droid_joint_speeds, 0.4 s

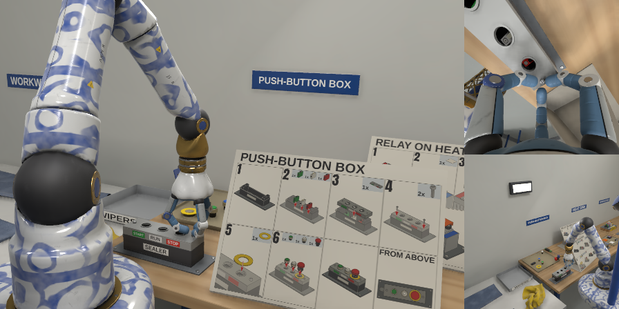R joints -23 25 -33 127 24 34 44, 416 -41 73, 1 0 -100, 30 -96 1, 15, tips 0 -16 133, 13 8 133, -13 8 133. Torso joints 581. Base. Camera -391 -416 468, 92 33 -23, 34 -94 3

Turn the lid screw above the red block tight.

[0.30, -0.04, 0.34, 0.00, -0.23, -0.07, -1.04, 0.90, 0.000, 0.000, 0.000, 0.000, 0.000, 0.000, 0.000, 0.000, 0.000, 0.000, 0.000, 0.000, 0.000]
